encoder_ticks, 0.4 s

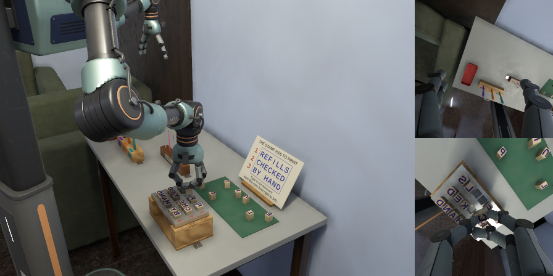R joints -41 35 119 28 -73 75, 211 -349 145, 1 1 -100, 52 -85 -1, 1, tips 0 -18 146, 12 13 145, -12 -12 128. L joints 53 0 55 0 -108 90, 656 237 375, 0 0 -100, 0 -100 0, 126, tips 0 75 145, 12 -74 147, -12 -74 147. Torso joints 922. Base. Camera -433 -934 733, 70 56 -44, 62 -78 -1
1582,2451,3397,2363,1218,2903,1,0,-18,146,12,13,145,-12,-12,128,2653,2048,2669,2047,822,3072,126,0,75,145,12,-74,147,-12,-74,147,922,0,0,2048

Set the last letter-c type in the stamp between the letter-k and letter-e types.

1568,2371,3394,2304,1212,2719,0,0,-12,144,12,6,143,-12,-12,128,2654,2047,2666,2047,823,3072,126,0,75,145,12,-74,147,-12,-74,147,922,0,0,2048
